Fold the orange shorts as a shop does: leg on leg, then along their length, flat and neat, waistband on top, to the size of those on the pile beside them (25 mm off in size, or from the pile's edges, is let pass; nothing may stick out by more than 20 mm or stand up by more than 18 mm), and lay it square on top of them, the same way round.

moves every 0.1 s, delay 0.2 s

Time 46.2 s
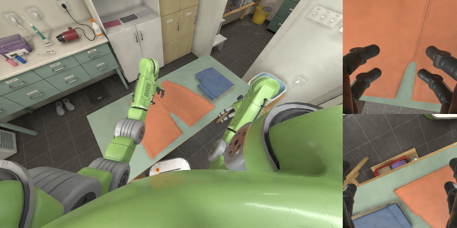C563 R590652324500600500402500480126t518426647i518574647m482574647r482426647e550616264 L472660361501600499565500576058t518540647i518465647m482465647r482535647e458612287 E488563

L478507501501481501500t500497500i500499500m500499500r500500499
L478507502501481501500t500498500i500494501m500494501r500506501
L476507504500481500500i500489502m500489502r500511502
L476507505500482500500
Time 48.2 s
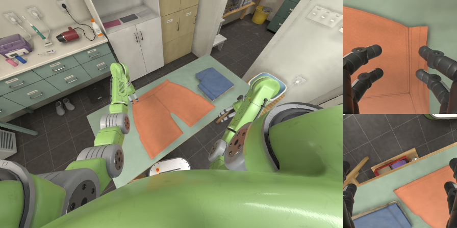C563 R590651324500600500402500480126t518426647i518574647m482574647r482426647e551616264 L429675372500600500449500586047t518532647i518468647m482468647r482532646e440615295 E488563

L491502501500493500500
hold
hold
hold
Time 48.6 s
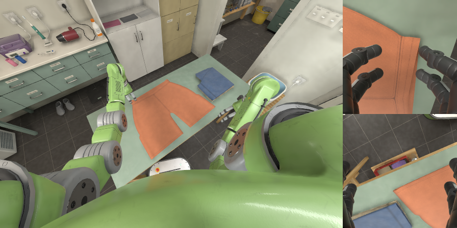C563 R590651324500600500402500480126t518426647i518574647m482574647r482426647e551616263 L423676373500600500438500578047t518532647i518468647m482468647r482532646e437613297 E488563

hold
hold
L500498498
hold
hold
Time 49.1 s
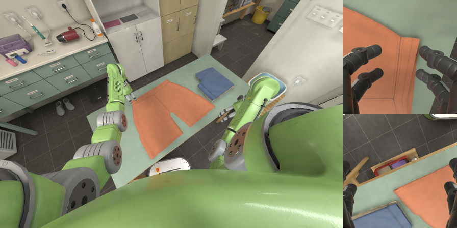C563 R590651324500600500402500480126t518426647i518574647m482574647r482426647e551616263 L423676373500600500437500578047t518532647i518468647m482468647r482532646e437614297 E488563

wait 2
R500501498499500499500
R501503497498501498500
R501505497497502496500
R502507496496502494500
